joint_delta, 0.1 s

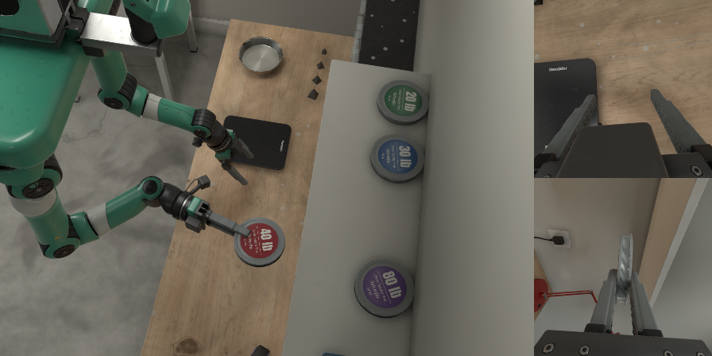R joints -39 -12 110 94 55 -9, 395 -137 1297, 96 -28 1, -1 0 100, 16. L joints 0 -7 81 0 -45 0, 330 199 984, 48 0 -88, 0 -100 0, 80. Torso joints 604. Base. Camera 527 -698 2674, -7 46 -89, 98 18 2

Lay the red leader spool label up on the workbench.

R511514308380491716496 B500500500
